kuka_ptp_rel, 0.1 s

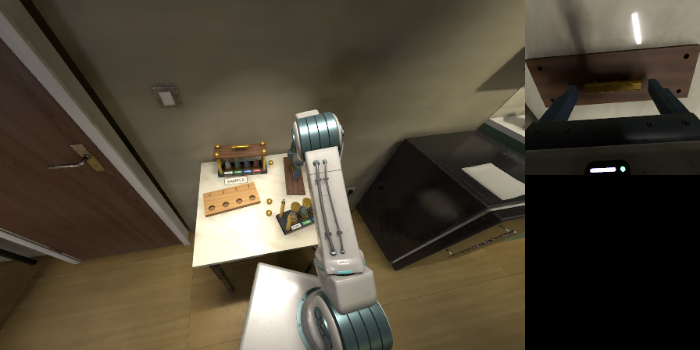R joints -25 49 -19 81 18 54 80, 646 143 52, -1 0 -100, -98 -21 1, 100. Torso joints 503. Base. Head 13 48. Camera 1 167 693, 65 15 -74, 22 -98 0

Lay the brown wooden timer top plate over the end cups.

PTP_REL {A1 0.05, A2 0.28, A3 0.08, A4 0.05, A5 0.09, A6 -0.34, A7 -0.07}
